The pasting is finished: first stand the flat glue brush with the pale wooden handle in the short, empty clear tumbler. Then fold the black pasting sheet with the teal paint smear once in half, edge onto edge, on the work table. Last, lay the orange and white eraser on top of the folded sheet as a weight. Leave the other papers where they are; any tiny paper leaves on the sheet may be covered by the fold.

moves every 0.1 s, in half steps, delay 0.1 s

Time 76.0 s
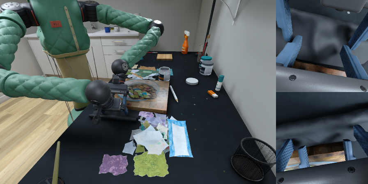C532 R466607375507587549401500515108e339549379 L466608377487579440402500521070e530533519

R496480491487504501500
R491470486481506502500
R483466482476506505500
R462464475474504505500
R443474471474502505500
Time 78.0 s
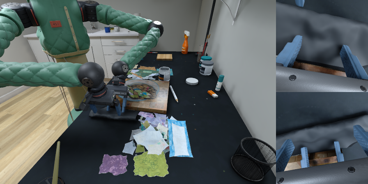C532 R467599364504598521402500519108e340536375 L466608377487578439402500521070e530533519

R549518492
R524524495
R504526499 L496498499
R498524502
R498522502
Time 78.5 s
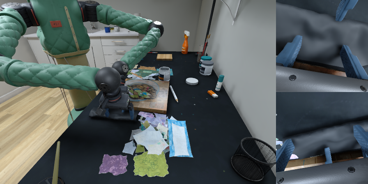C532 R474605363504598521402500519108e348538378 L466608377487578439402500521070e530533519

R498512502
L498498502
hold
hold
R498502502
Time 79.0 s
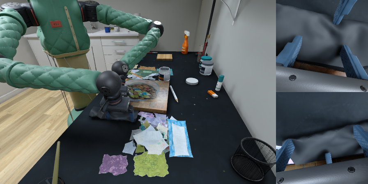C532 R474607363503598521402499519108e348539379 L466608377487578439402500521070e530533519

hold
hold
hold
hold
hold
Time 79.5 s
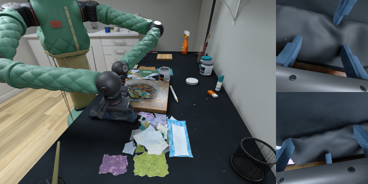C532 R474607363504598521402500519108e348539379 L466608377487578439402500521070e530533519

hold
hold
hold
hold
hold
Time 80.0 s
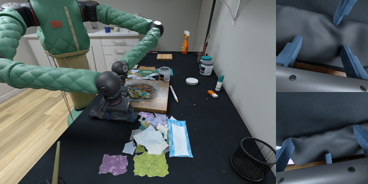C532 R474607363504598521402500519108e348539379 L466608377487578439402500521070e530533519

hold
hold
R498484502
R496470499
R493462494 L498488502
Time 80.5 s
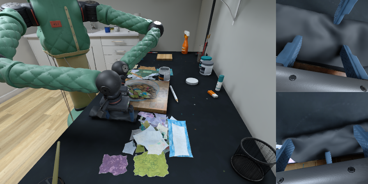C532 R474604363504598520402500519108e348538378 L466608377487578439402500521070e530533519

R490460490 L497476503
R480460479 L499468504
R467462466502500498500 L503462507
R457464454504500499500 L512450513500498500500
R450468448504502499500 L523438515502494500500
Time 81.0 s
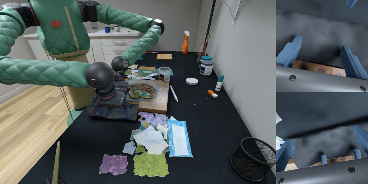C532 R466594353504597522402500520108e342533375 L468597379488579439402500520070e532528522

R450468448504502499500 L549448517502484500500
R449470446504500499500 L574466518503474503500
R452470448504500499500 L582484518503468503500
R454470449504502499500 L587490515503464503500
R464476459 L585494515503464503500
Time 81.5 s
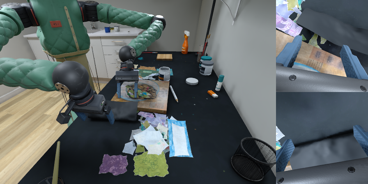C532 R454586339506596526402500521108e332529371 L490591383502580440400497492070e535524531

R473484474 L582496516503464503503
R486492489 L582496516503464503500e502498509
L586494517505462503500
R497498503502500500500 L582494518505464503500
L584494519503464503500
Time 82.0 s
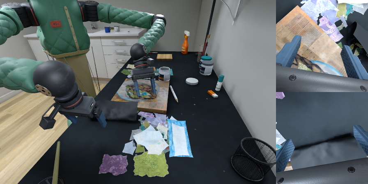C532 R451585336506596527402500521108e330528370 L511590387517583447408495462073e537523537

L582494516503464503500
L584494517503464503500
R496496499 L582494518503464503500
L582494520503464503500
L584494519503464503500
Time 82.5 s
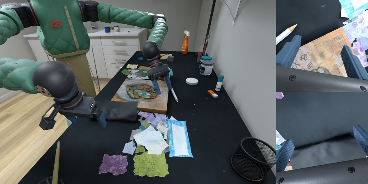C532 R451585336506596527402500521108e330528370 L535590392531585458426493433073e537522540

L580494518503466503503
L580492518503464503500
L582492520503464503500e496496472
L582492520505464503500
L582492520505464503500
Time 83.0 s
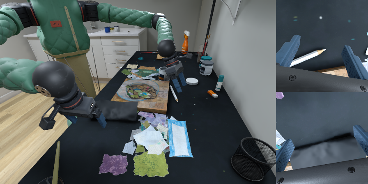C532 R451585336506596527402500521108e330528370 L561589398540588475456494410076e537520538

L580492520503464503500
L580492520504464501500
L580492520504464501500
R498496502 L576494519503466503500
L580494520503464503500
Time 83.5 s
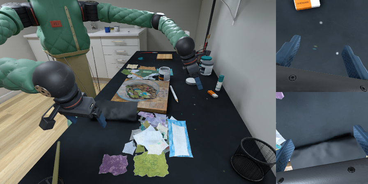C532 R451585336506596527402500521108e330528370 L583589403542590492489497401076e536520532

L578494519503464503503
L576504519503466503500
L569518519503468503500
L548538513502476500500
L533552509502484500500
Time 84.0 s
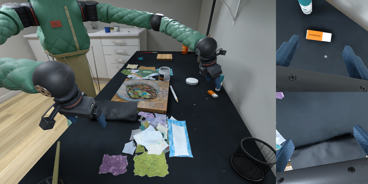C532 R451585336506596527402500521108e330528370 L602595407540592507518500402079e533522522

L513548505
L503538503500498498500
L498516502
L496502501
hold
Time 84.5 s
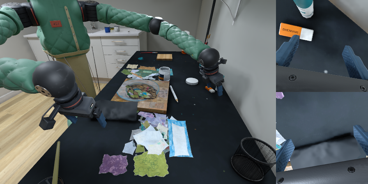C532 R451585336506596527402500521108e330528370 L603603407540591508520500402079e531526518

R498498502
hold
L497496505
L499494522
L503494542
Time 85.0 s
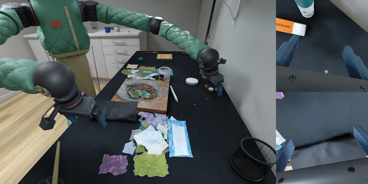C532 R451586336506596527402500521108e330528370 L603603409540591508520500402079e532525521

L505494559
R498496502 L506492567
L505492559
L503494544
L499496522
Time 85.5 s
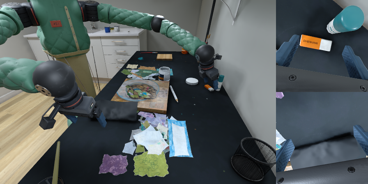C532 R451585336506596527402500521108e330528370 L605602424540591508519500402079e536524536

R496498499 L498496508
hold
hold
hold
L498494502
